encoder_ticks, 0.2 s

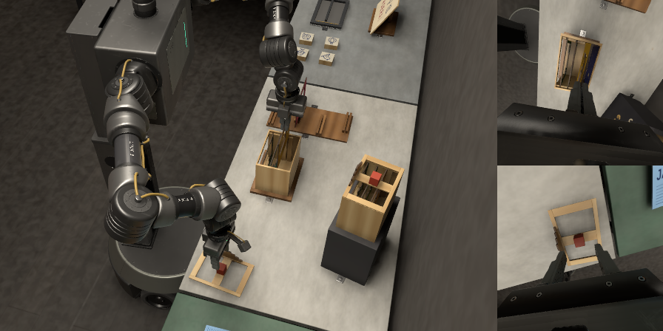R joints 102 76 -126 123 -67 -11 -33, 341 -474 97, 0 0 -100, -23 -97 0, 54. L joints 113 -14 -109 83 -69 25 91, 470 -79 252, 0 4 -100, 99 -12 0, 2. Torso joints 785. Camera 543 -1246 1428, -10 64 -76, 99 16 0
3206,2910,609,3443,1282,1927,1670,54,3330,1883,803,2997,1257,2330,3084,2,785

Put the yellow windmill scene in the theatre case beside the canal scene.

3206,2910,609,3443,1282,1927,1671,54,3322,1893,805,3009,1265,2315,3089,0,785
